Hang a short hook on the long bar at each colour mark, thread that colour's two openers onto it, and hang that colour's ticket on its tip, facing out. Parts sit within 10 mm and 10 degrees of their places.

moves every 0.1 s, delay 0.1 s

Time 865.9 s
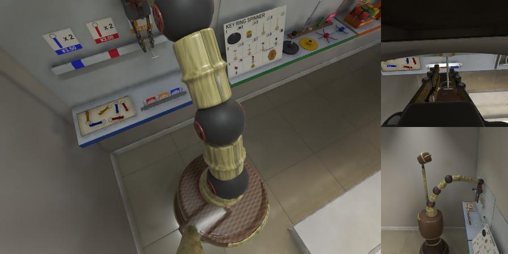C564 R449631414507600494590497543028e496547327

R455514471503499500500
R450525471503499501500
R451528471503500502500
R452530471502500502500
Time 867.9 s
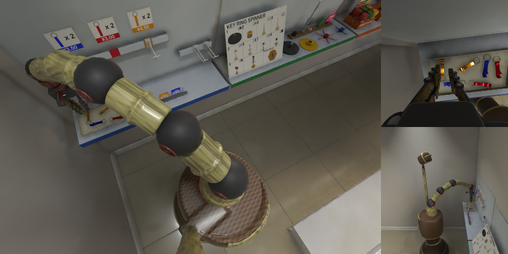C563 R360691368499600505593499536022e447582317

hold
hold
hold
hold
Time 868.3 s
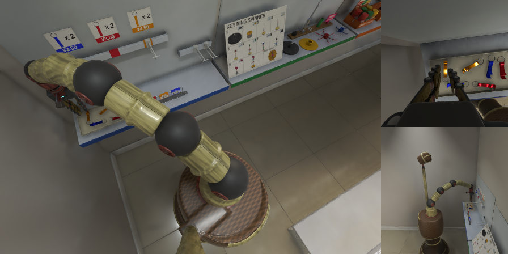C563 R358691368499600505593500536022e446583317

hold
hold
R502498501
hold
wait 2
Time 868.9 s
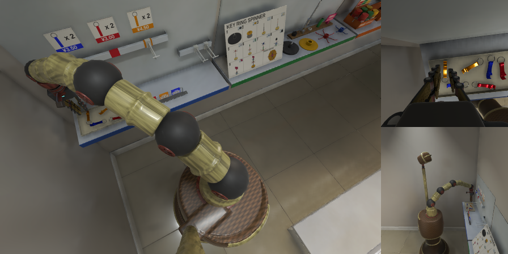C563 R359691369498600505593500536022e446583317

R502499500500501500500
R502501500
R502503500500502501500
R502503499
R503503499500502500500
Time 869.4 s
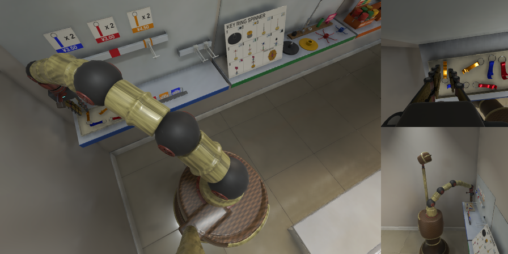C563 R359693369498600504594500534022e446583317

R502504500
R502505500500501500500
R502504500
R502504500
